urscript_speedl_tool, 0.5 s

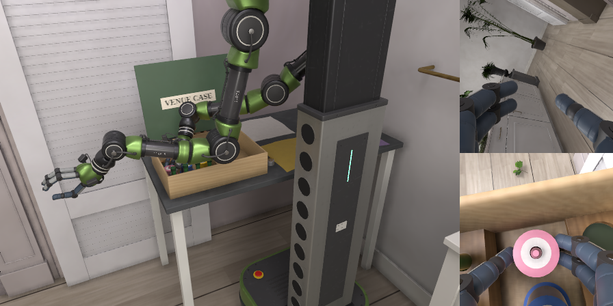R -261 680 1176, -47 87 -16, -32 0 95, 43, tips 0 -31 145, 12 29 147, -12 29 147. L -567 570 879, -88 21 -41, 5 93 37, 44, tips 0 31 146, 12 -30 147, -12 -30 147. Base. Camera 715, -2 46 89, 100 4 0

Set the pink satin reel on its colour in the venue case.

speedl(in_tool([0.000, 0.001, 0.000, 0.00, 0.00, 0.00]), a=5) # right
rq_move(150) # right
set_thumb([0.000, -0.008, 0.001]) # right
set_index([0.000, 0.012, 0.001]) # right
set_middle([0.000, 0.010, 0.000]) # right
speedl(in_tool([0.000, 0.000, 0.000, 0.00, 0.00, 0.00]), a=5) # left
rq_move(165) # left
set_thumb([0.000, 0.000, 0.000]) # left
set_index([0.000, 0.000, 0.000]) # left
set_middle([0.000, 0.000, 0.000]) # left
set_base([0.000, 0.000, 0.000])
